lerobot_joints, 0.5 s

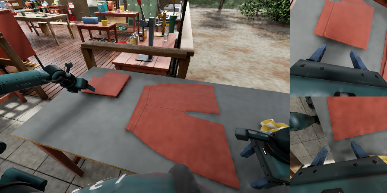R joints 53 69 -58 136 -101 97 -27, 310 -257 903, 0 -1 -100, 100 1 0, 76. L joints 83 77 -100 89 -104 40 -153, 541 489 882, 57 2 -82, 12 -99 6, 77. Torso joints 374. Base. Head 15 42. Camera 110 22 1308, 72 19 -67, 26 -97 0
{"right_j1.pos": 52.7, "right_j2.pos": 69.0, "right_j3.pos": -57.9, "right_j4.pos": 136.2, "right_j5.pos": -101.2, "right_j6.pos": 97.3, "right_j7.pos": -27.4, "right_grip.pos": 69, "left_j1.pos": 83.4, "left_j2.pos": 77.4, "left_j3.pos": -99.5, "left_j4.pos": 89.4, "left_j5.pos": -103.8, "left_j6.pos": 40.4, "left_j7.pos": -152.7, "left_grip.pos": 70, "t1.pos": 373.6, "forward.pos": 0.0, "left.pos": 0.0, "turn_left.pos": 0.0, "pan.pos": 15.0, "tilt.pos": 42.0}

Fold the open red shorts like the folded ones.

{"right_j1.pos": 51.3, "right_j2.pos": 68.9, "right_j3.pos": -58.9, "right_j4.pos": 135.9, "right_j5.pos": -103.2, "right_j6.pos": 96.0, "right_j7.pos": -27.7, "right_grip.pos": 45, "left_j1.pos": 85.5, "left_j2.pos": 77.0, "left_j3.pos": -97.2, "left_j4.pos": 101.7, "left_j5.pos": -110.0, "left_j6.pos": 55.2, "left_j7.pos": -127.0, "left_grip.pos": 44, "t1.pos": 373.7, "forward.pos": 0.1, "left.pos": 0.1, "turn_left.pos": 0.0, "pan.pos": 14.9, "tilt.pos": 42.0}
